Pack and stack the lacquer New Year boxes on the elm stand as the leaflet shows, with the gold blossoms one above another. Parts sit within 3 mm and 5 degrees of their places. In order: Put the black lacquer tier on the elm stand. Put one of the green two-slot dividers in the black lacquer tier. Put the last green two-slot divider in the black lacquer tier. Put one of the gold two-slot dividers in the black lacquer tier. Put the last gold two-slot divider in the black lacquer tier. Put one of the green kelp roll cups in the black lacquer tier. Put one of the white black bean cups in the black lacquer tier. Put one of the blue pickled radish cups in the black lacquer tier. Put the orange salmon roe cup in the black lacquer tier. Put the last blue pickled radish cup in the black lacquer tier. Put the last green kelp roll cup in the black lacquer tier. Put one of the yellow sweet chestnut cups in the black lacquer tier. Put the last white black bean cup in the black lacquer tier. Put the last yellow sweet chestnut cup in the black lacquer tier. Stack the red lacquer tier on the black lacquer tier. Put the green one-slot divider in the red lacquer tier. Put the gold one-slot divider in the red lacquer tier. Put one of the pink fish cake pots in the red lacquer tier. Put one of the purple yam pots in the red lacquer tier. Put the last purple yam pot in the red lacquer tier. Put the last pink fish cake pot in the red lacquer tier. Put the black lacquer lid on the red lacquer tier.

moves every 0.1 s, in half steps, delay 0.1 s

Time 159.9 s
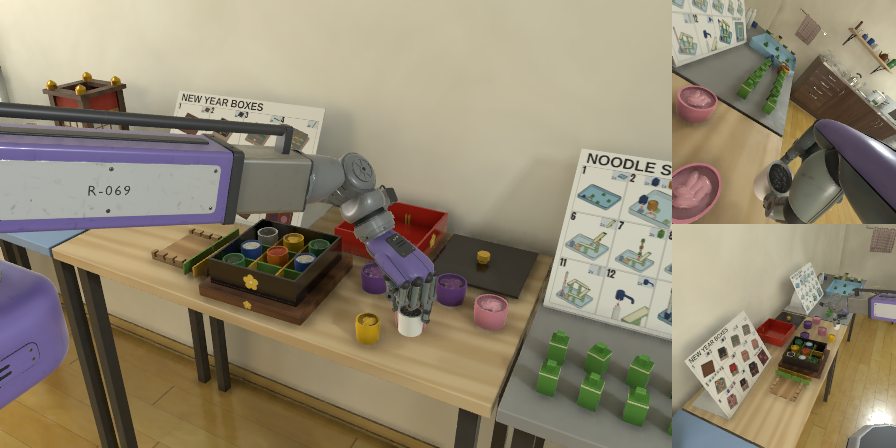C527 R527633435504600496574495433018t515519622i515572623m507533577r492529570l483530561e483578438

R412476564501526503500t500506499i500494499m500500497r500500496
R412478564501526503500m500500498
R413480562501526503500t501505499i501495499l500500501
R412482564499526502500t500506499m500501501r500501499l500500502
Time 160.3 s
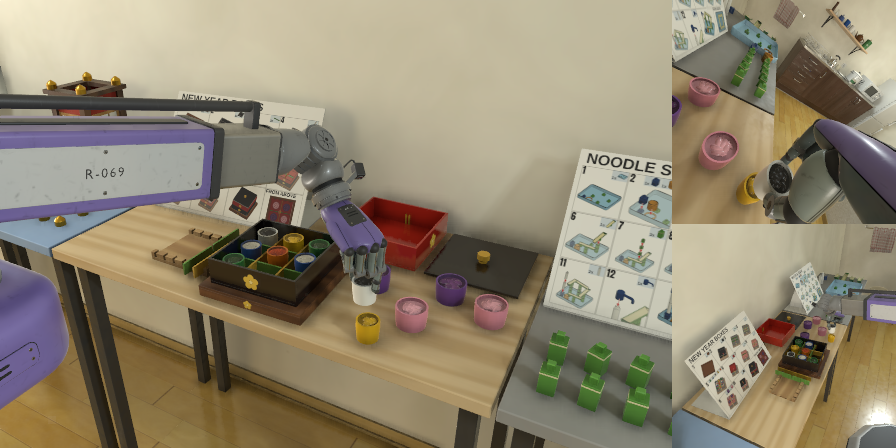C527 R511628447503600496563495422018t515519622i515571623m507532574r492529567l483531559e471574452

R410484563499526502500t501510498i502490499m500501500
R412488564501526503500t500512498i501489499m500500498r500500497l501500500
R416492559501524503500t501512497i501488498l501500499
R425496554501522503500t501513497i501487498m500499497l501500498
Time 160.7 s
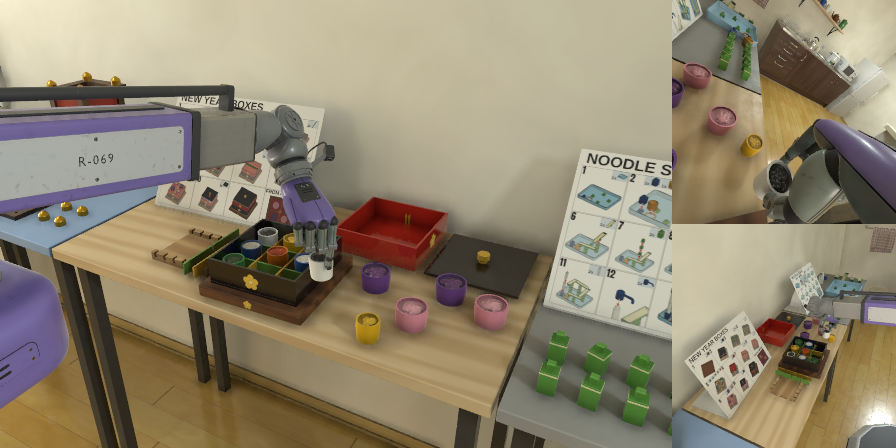C527 R490624461503600496545495411018t515519622i516571623m507533573r492530567l483531559e459571466

R445502539499516502500t501509498i501490499m500500498r499500497
R465508524499510502500t501508499i501492499
R482508511501506503500
R494504504t500505499i500494499m500500502r500501500l501500502
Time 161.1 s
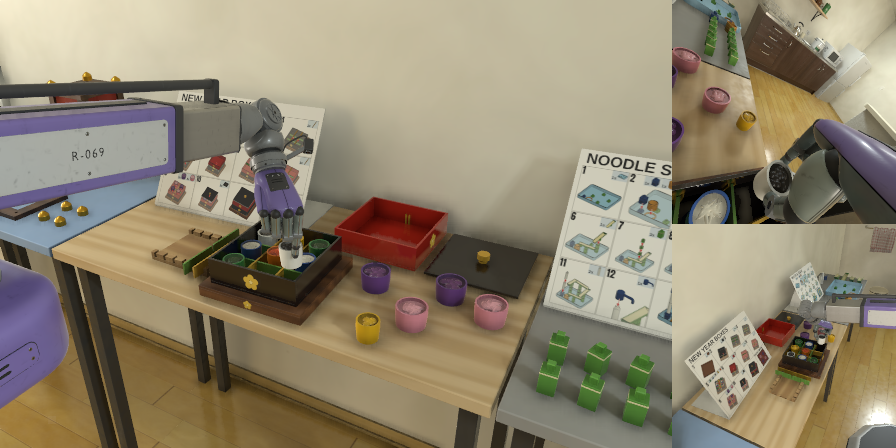C527 R479624470502600495535494406018t515519622i515571623m507532571r492529564l483531557e452572476

Rt500504499i500496499m500500504r500501502l501500504
Ri500497500m500501506r500500504l501500506
Rt500508499i501494500m500501505
Rt500512498i501488499m500500501r499500500l501500502
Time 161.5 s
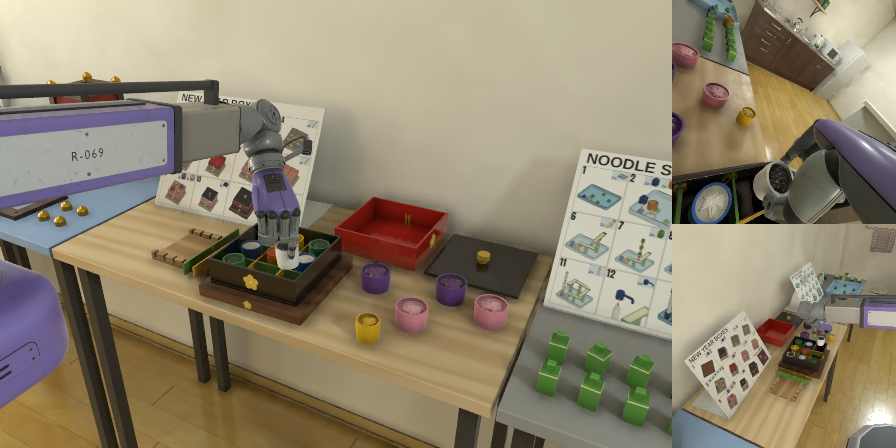C527 R477625471501600495533495406019t515518622i515572623m507533574r492530567l483531560e452572476

Rt500510498i501489498m500499497r499500496l501500498
Rt500507499i501493499
Rt500505499i501496499m500500499r500500497l501500500
R502498496t500505499i500497499m500501502r500500501l501500503
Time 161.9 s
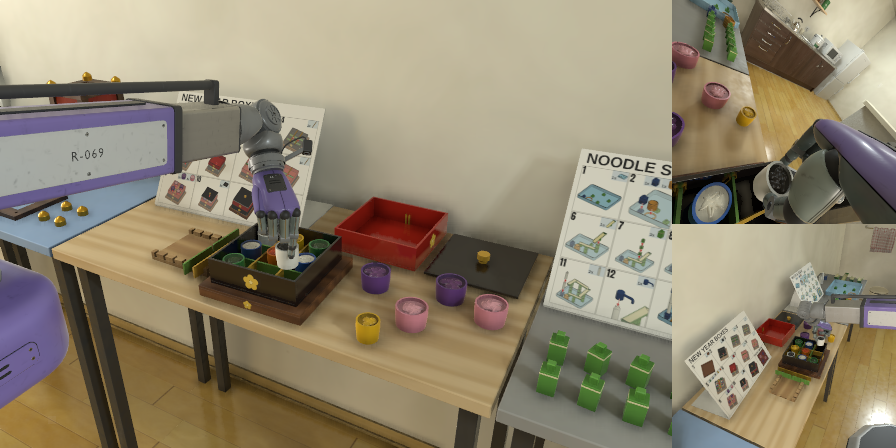C527 R477625471501600495533495406018t515518622i515570623m507533574r492529568l483531560e452572476

Rt500504500i500498500m500501504r500500502l500501504
Rt500503500m500501505r499501503l500501505
Ri500498500m500501505r499501503l500501505
Rm499501505r500501503l500501505
